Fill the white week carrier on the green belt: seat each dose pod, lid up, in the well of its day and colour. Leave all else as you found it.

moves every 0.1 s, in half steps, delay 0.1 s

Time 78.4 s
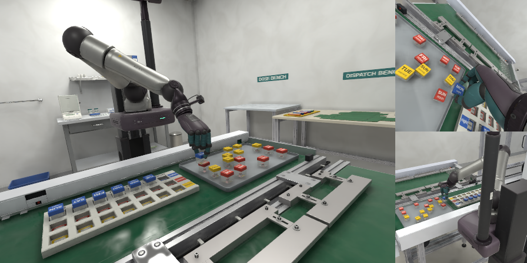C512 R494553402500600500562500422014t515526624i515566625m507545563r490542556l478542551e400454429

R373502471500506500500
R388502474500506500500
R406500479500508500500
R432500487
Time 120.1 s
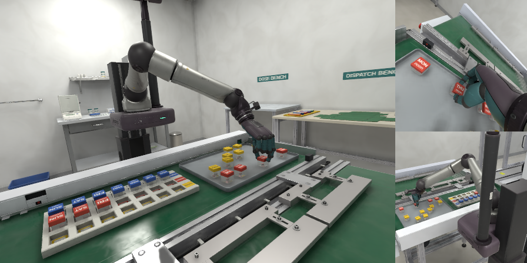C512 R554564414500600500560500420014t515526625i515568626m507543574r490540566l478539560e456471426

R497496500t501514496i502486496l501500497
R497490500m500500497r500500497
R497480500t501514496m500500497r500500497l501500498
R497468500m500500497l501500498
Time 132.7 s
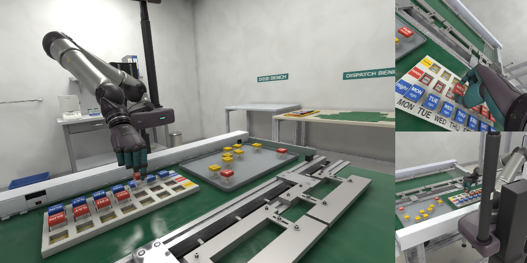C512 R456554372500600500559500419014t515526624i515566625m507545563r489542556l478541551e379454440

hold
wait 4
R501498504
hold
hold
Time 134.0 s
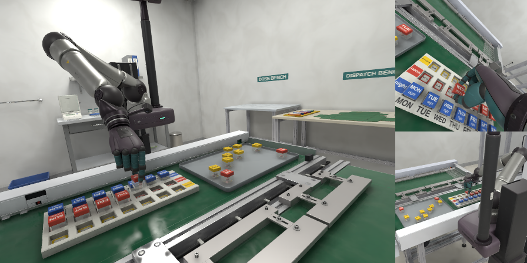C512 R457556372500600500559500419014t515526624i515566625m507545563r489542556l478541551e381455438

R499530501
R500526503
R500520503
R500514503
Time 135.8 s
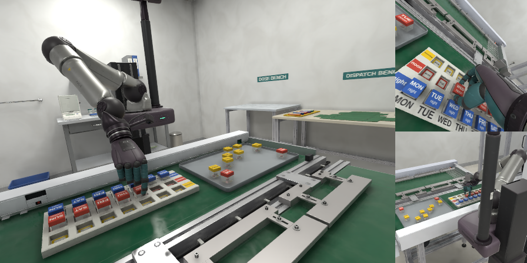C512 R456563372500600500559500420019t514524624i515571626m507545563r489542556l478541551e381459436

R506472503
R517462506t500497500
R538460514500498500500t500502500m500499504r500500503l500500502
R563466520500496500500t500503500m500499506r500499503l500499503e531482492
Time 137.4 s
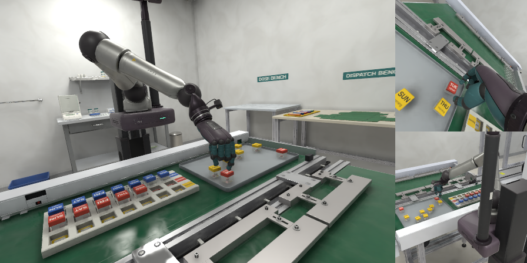C512 R517557389500600501565501424021t515522625i515572626m506544574r490540566l479539559e422461422

hold
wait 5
R497500500
hold
hold
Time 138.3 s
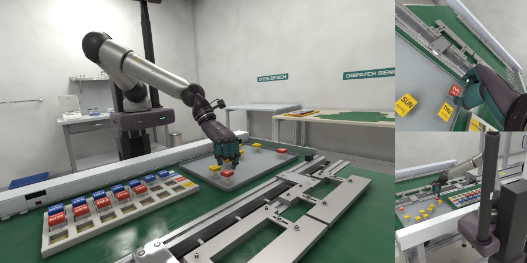C512 R518557389500600500565500424021t515522625i515572626m506544574r490540566l479539559e422461422

R499512501500498500500t500497500i500503500
R499526501
R499534501
R499530501
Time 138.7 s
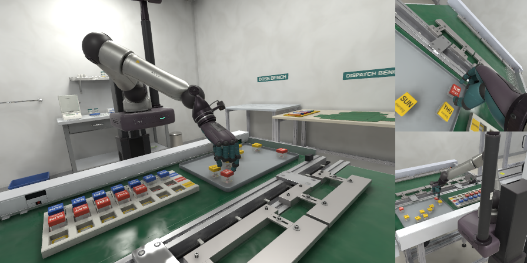C512 R518560389500600500566500425025t514519625i515574626m506544574r490540566l479539559e423463421

R499518501
R499508501
hold
hold
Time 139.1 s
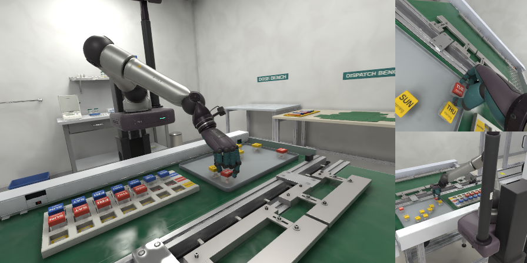C512 R518564389500600500566500425025t514519625i515575626m506544574r490540566l479539559e424465421

hold
Rt500507500i500494500
hold
Rt500506500i500494500
Rt500505500i500494500
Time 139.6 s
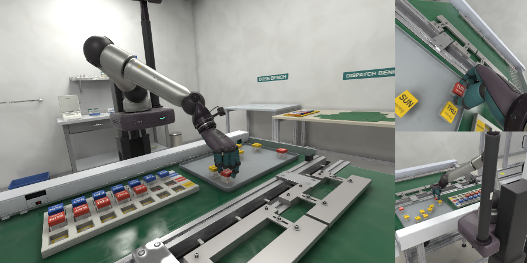C512 R518564389500600500566500425017t514525625i515570626m506544574r490540566l479539559e424465421

Rt500505500i500493500
Rt501503499i501496499
Rt501509497i501491497m500500498r500500498l500500499
Rt502514496i502486496m500500497r500500497l500500497
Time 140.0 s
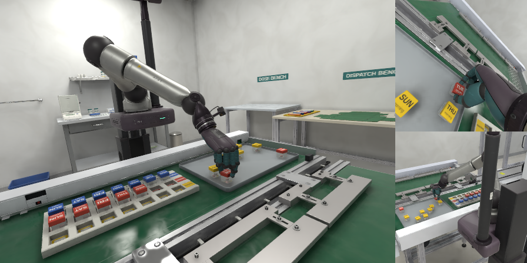C512 R518564389500600500566500425014t515526625i515567626m506544574r490540565l479539559e424465421

R499496501t501515496i502486496m500500497r500500497
R499490501t501515496i502485496m500500497r500500497l501501497
R499480501m500500497r500500497
R499468501m500500497r500500497l501501498
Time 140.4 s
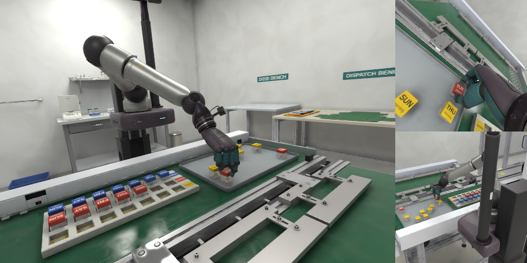C512 R518562389500600500566500425013t515527624i515567625m506544569r490540561l479540555e423464421

R497458500m500500497r500500497l500500498e491480508
R489456500e484478509
R479458498499502501500m500500497r500501498l500500498e477476511
R456468495
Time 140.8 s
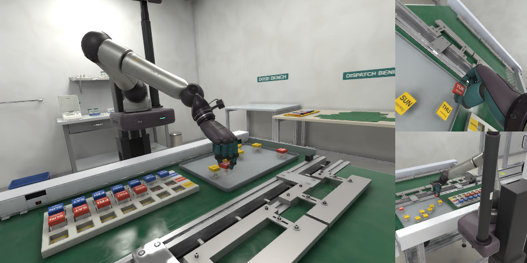C512 R516555388500600500565500424013t515527624i515567625m507544566r490541558l479540553e421460423

R434478491500504500500m500500497r500501498l500501498
R406488485500504500500
R387496480500504500500e417478523
R375500478500504500500m500501499r499502499e410482527
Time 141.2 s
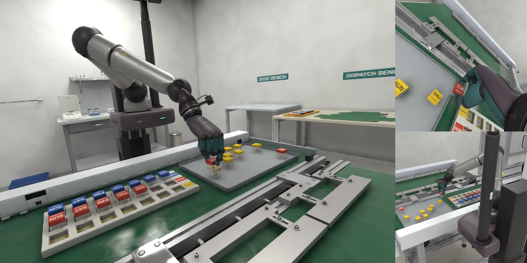C512 R503553386500600500564500423013t515527624i515567625m507544563r490541556l478541551e410455427

R372502478500504500500e409484531
R372500478501506501500e414484537
R373502479501506501500
R389502481
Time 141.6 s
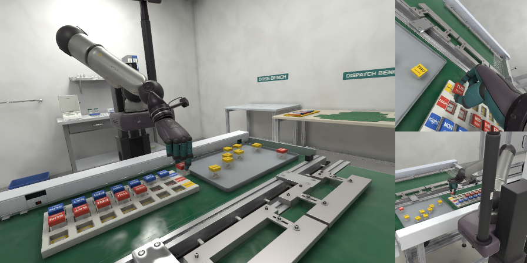C512 R478553381500600500561500421014t515527624i515567625m507545563r490543556l478541551e394452433

R407502486500504500500
R434500491500504500500
R456500495
R477500497
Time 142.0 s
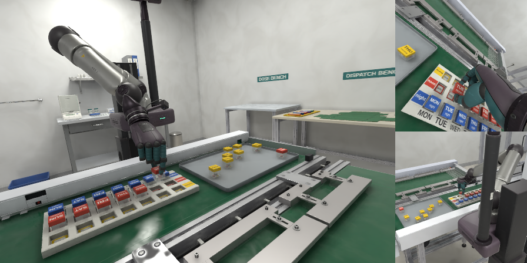C512 R467553379500600500559500420014t515527624i515567625m507545563r490543556l478541551e387450438

hold
R497498503
hold
hold
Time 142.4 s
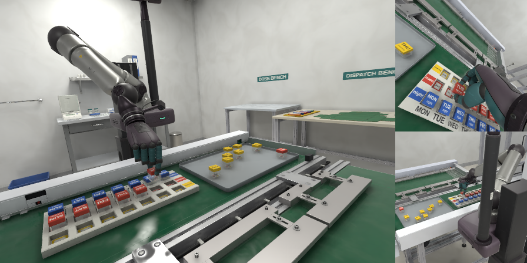C512 R466554379500600500559500419014t515527624i515567625m507545563r490543556l478541551e386450438

hold
hold
R501498501
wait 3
R500514503e495514491
R500528503
R499536501500498500500
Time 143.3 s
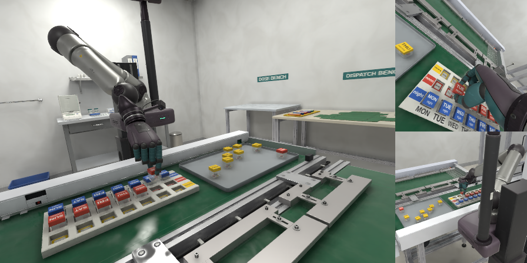C512 R466555379500600500559500420014t515527624i515567625m507545563r490543556l478541551e386452437

R499536501
R500530503499498499500
R500526503
R499520501
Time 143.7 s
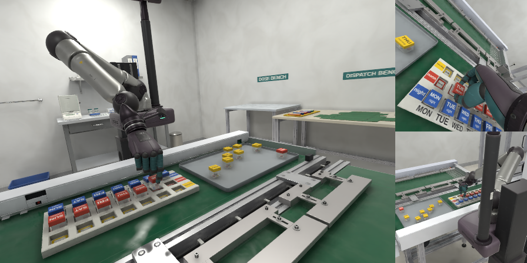C512 R466561379500600500560500420014t515527624i515567625m507545563r490543556l478541551e385456434

R499516501
hold
R500504503
hold
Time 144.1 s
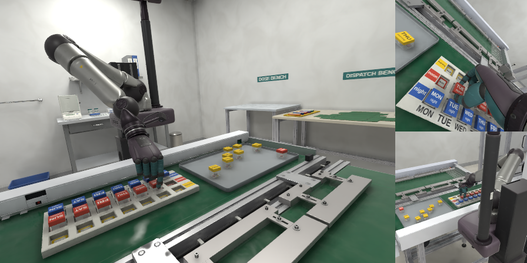C512 R466563379500600500560500420014t515527624i515567625m507545563r490543556l478541551e385458434

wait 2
Rt500507498i501492498
Rt500501500i500500501
Rt500498500i500502500
Rt500496500i500504500
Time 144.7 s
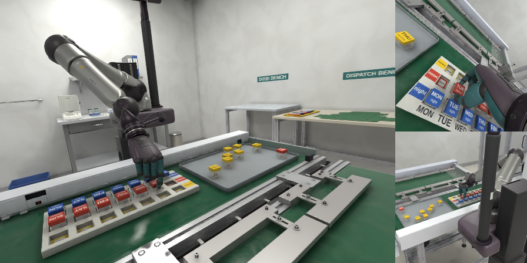C512 R466564379500600500560500420016t515526624i515569626m507545563r490543556l478541551e385458434

Rt500496500i500503499
hold
Rt500495501i500501500
hold
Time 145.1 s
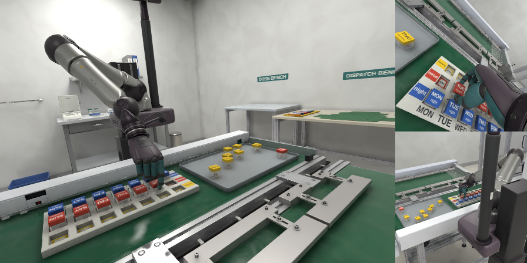C512 R466564379500600500560500420018t514526624i515572625m507545563r490543556l478541551e385458433

R500494503t500494500
R500484503t500493500
R505472506t501493500
R514460509
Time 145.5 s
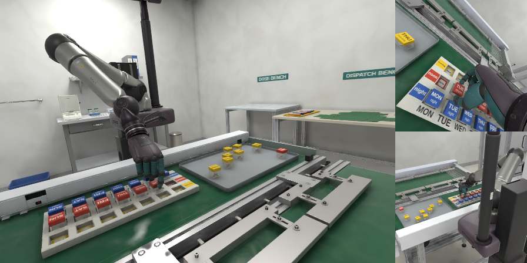C512 R466562379500600500560500420024t515520624i515572626m507545563r490543556l478541551e386456434

R536460518500502500500t500501501m500499503r500499502l500499501
R561466530t500503501m500499506r500499504l500499503
R592478545500502500500t500503500m500500506r501497505l501497504e549498479
R617488557500502500500m500500506r500499506l501499505e566512465
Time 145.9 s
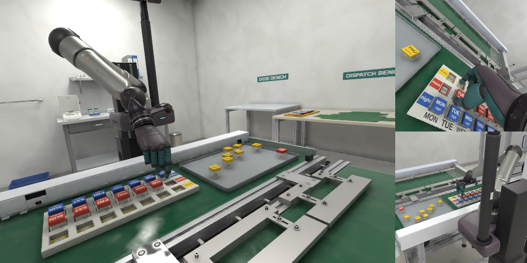C512 R478556385500600500559500419021t515521625i515572626m507544569r490540561l479539555e391452434

R635496565m500500505e586520457
R644500571500504500500m500499504r500501503l500500502e602524456
R647500571m500500502r500500502l500500502e613526459
R647500571m500500501r500500502e623526467
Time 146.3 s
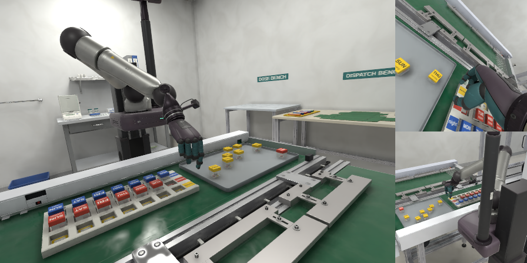C512 R500556395500600500558500419021t515522624i515572626m507543573r490541564l478539558e407456426

R645500572500504500500l500500502e629528474
R645500572e633530484
R645502572e637532494
R645502572499502499500l501500500e639534504
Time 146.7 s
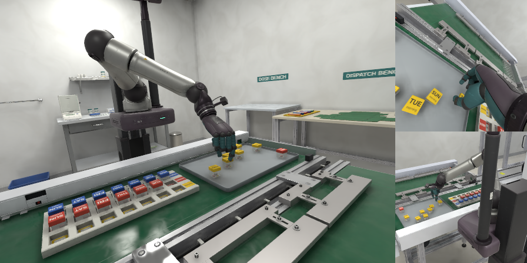C512 R526556406500600501556501417021t515522624i515572626m507543574r490541566l478539560e430461423

R645502572499504499500e640538514
R644502571e638540524
R644502571e636544534
R644502571500502500500e636546545
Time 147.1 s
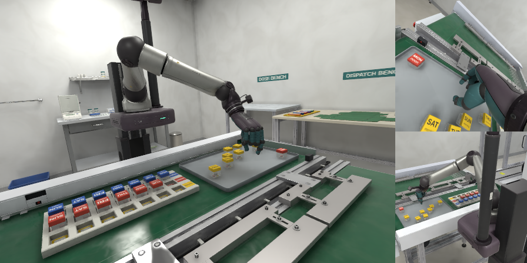C512 R552557419500600500555500416021t515522624i515572626m507543574r490541566l479539560e454468426

R634502566e626546552
R617502557499504499500e609542554
R588500544e584534548
R559498530e556522536
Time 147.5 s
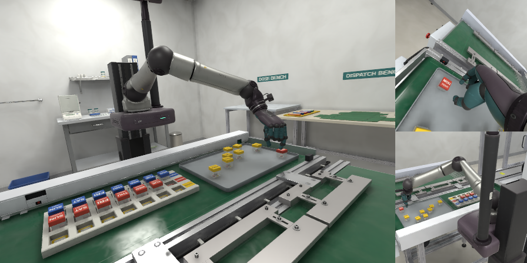C512 R574558429500600500554500416021t515522624i515572626m507543574r490541566l479539560e474475435

R533498518499502499500e532516522
hold
hold
R497498500500500500500
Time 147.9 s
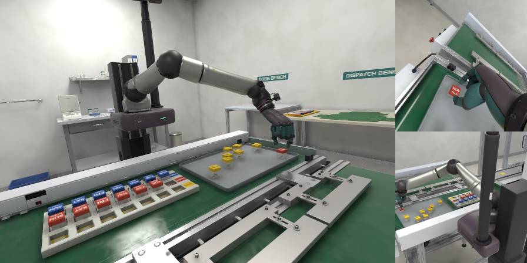C512 R578558431500600500553500415021t515522624i515572626m507543574r490541566l479539560e478477438

R497498500
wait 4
R496496498
hold
R496496498
hold
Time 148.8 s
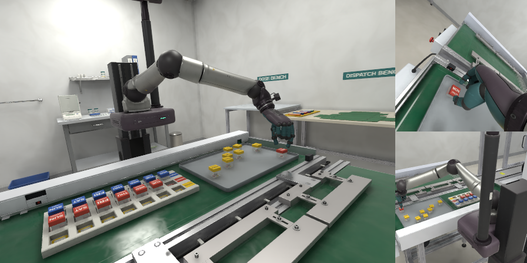C512 R578557431500600500553500415021t515522624i515572626m507543574r490541566l479539560e478477437

hold
R496512501t500497500i500503500
R496526501
R496532501
R497528500
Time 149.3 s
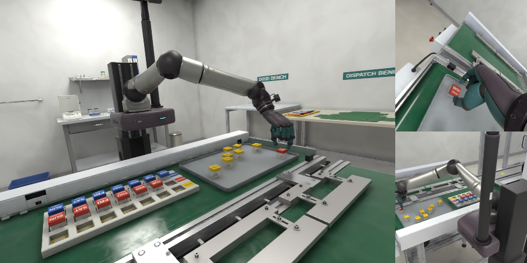C512 R578560431499600500553500415025t515519624i515574626m507543574r490541566l479539560e479478437

R497516500
R496508501
hold
hold
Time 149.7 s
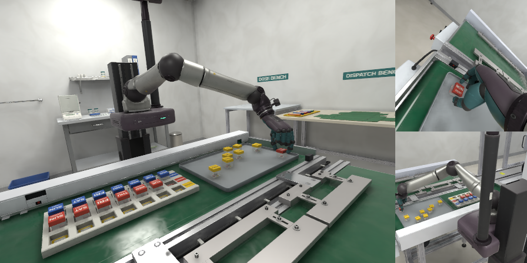C512 R578563431500600500553500415025t515519624i515575626m507543574r490541566l479539560e479479438

hold
Rt500505500i500494500
hold
Rt500505500i500494500
Rt500504500i500494500
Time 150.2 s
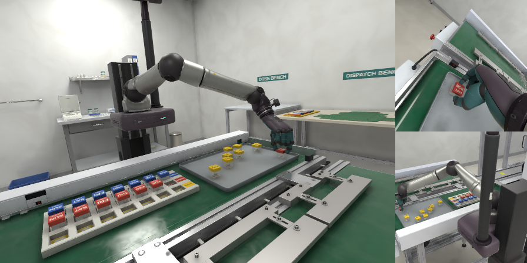C512 R578564431500600500553500415018t515523624i515570626m507543574r490541566l479539560e479479438

Rt500504500i501494500
Rt500499500i500498499
Rt500505499i501493498
Rt501511498i502489497m500500497r500500497l500500498
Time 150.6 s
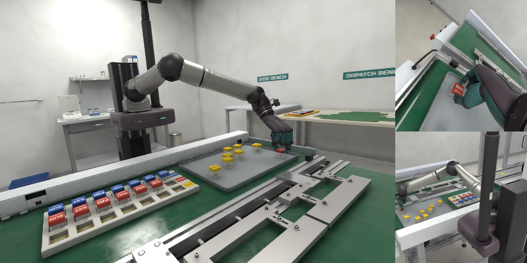C512 R578563431500600500553500415016t515524624i515566625m507544574r490541566l479539560e479479438

R499496501t501516496i502486496
R499490501t501515496m500500497r500500497l501500497
R499480501t501515496i501486496m500500497r500500497
R497468500i502486496m500500497l501501497
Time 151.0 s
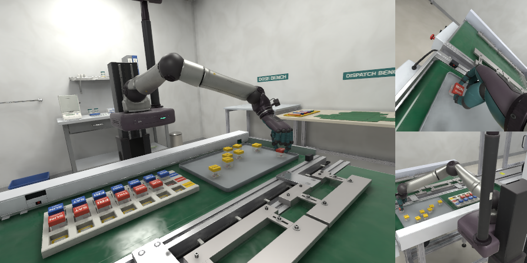C512 R578563431500600500553500415014t515526624i515565625m507544570r490541562l479539557e479479438

R496458498m500500497r500500497
R487454495e482478492
R475456491m500500497r500501497l500500498e472478485
R451468480500498500500
